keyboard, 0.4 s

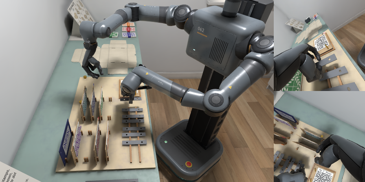R -174 595 821, 60 78 -19, -79 61 4, 14, tips 17 32 123, 25 62 125, 6 62 125, -13 40 66. L -15 739 794, 1 100 0, 25 0 -97, 8, tips 17 -29 108, 25 -61 109, 6 -45 63, -13 -42 57. Base. Camera 814, 2 65 76, 100 -3 0

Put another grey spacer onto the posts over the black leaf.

R> a38 r1 s92 k2 q1 j14 L> a6 f3 w72 x8
